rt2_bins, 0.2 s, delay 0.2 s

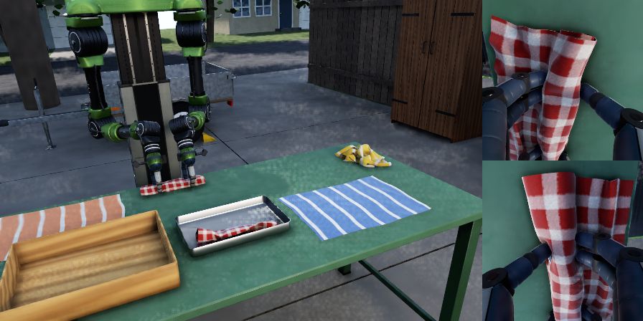R 430 -70 19, 0 0 -100, -100 3 0, 26, tips 0 -21 145, 12 22 146, -12 22 146. L 438 63 18, -2 0 -100, 100 0 -2, 34, tips 0 25 145, 12 -25 146, -12 -28 147. Base. Camera 1791 -231 673, -86 33 -39, 38 92 -5

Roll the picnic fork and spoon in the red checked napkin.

0 128 128 128 128 128 128 237 128 128 128 128 128 128 128 127 128 128 128 128 128 128 128 220 128 128 128 128 128 128 128 128 128 128 128 128
